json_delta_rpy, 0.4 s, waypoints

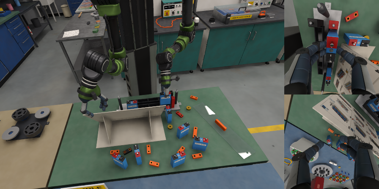R 341 -440 326, 0 0 -100, -30 95 0, 41, tips 0 -29 145, 12 29 146, -12 29 146. L 256 -7 145, -3 1 -100, 92 -39 -3, 19, tips 0 18 144, 12 -19 146, -12 -19 146. Base. Camera 876 -440 859, -67 29 -69, 46 88 -7

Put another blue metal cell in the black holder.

{"right": {"position": {"x": -0.1, "y": -0.1, "z": 0.0}, "grip": 0.33, "thumb": {"thumb_x": 0.0, "thumb_y": -0.3, "thumb_z": 0.0}, "index": {"index_x": 0.0, "index_y": 0.3, "index_z": 0.1}, "middle": {"middle_x": 0.0, "middle_y": 0.3, "middle_z": 0.1}}, "left": {"position": {"x": -0.1, "y": 0.5, "z": -10.8}, "rotation": {"roll": -0.1, "pitch": 0.2, "yaw": 0.0}, "grip": 0.04, "thumb": {"thumb_x": 0.0, "thumb_y": -26.0, "thumb_z": -12.0}, "index": {"index_x": 0.0, "index_y": 24.9, "index_z": -11.0}, "middle": {"middle_x": 0.0, "middle_y": 25.0, "middle_z": -12.0}}, "base": {"forward": 0.1, "left": 0.0, "turn_left": 0.0}}
